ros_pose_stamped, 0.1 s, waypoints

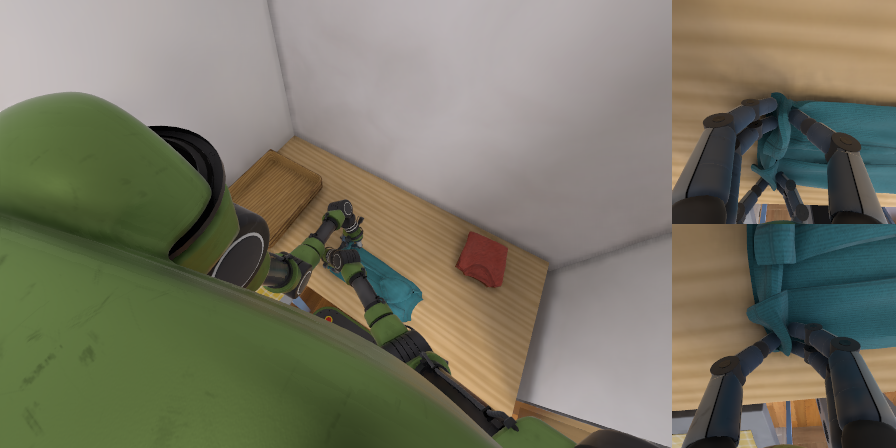R 319 209 20, 4 0 -100, -6 -100 0, 7, tips 0 -12 146, 12 12 146, -12 11 147. L 450 194 19, -3 0 -100, -5 -100 0, 11, tips 0 13 145, 12 -16 147, -12 -13 147. Base. Camera 83 36 991, 38 25 -89, 55 -84 0
right_pose: {position: {x: 0.3186, y: 0.2086, z: 0.0195}, orientation: {x: 0.999, y: -0.028, z: 0.019, w: 0.001}}
right_gripper: {position: 0.0066}
right_thumb: {thumb_x: 0.0000, thumb_y: -0.0119, thumb_z: 0.1464}
right_index: {index_x: 0.0115, index_y: 0.0120, index_z: 0.1464}
right_middle: {middle_x: -0.0115, middle_y: 0.0115, middle_z: 0.1467}
left_pose: {position: {x: 0.4502, y: 0.1939, z: 0.0190}, orientation: {x: -0.999, y: 0.027, z: 0.017, w: 0.001}}
left_gripper: {position: 0.0106}
left_thumb: {thumb_x: 0.0000, thumb_y: 0.0129, thumb_z: 0.1451}
left_index: {index_x: 0.0115, index_y: -0.0161, index_z: 0.1469}
left_middle: {middle_x: -0.0115, middle_y: -0.0135, middle_z: 0.1471}
base: {forward: 0.0000, left: 0.0000, turn_left: 0.000}

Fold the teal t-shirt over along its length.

right_pose: {position: {x: 0.3187, y: 0.2070, z: 0.0159}, orientation: {x: 0.999, y: -0.028, z: 0.018, w: 0.002}}
right_gripper: {position: 0.0000}
right_thumb: {thumb_x: 0.0000, thumb_y: -0.0099, thumb_z: 0.1454}
right_index: {index_x: 0.0115, index_y: 0.0070, index_z: 0.1464}
right_middle: {middle_x: -0.0115, middle_y: 0.0065, middle_z: 0.1467}
left_pose: {position: {x: 0.4493, y: 0.1922, z: 0.0152}, orientation: {x: -0.999, y: 0.023, z: 0.026, w: 0.001}}
left_gripper: {position: 0.0000}
left_thumb: {thumb_x: 0.0000, thumb_y: 0.0098, thumb_z: 0.1461}
left_index: {index_x: 0.0115, index_y: -0.0151, index_z: 0.1469}
left_middle: {middle_x: -0.0115, middle_y: -0.0082, middle_z: 0.1469}
base: {forward: -0.0001, left: 0.0006, turn_left: 0.000}
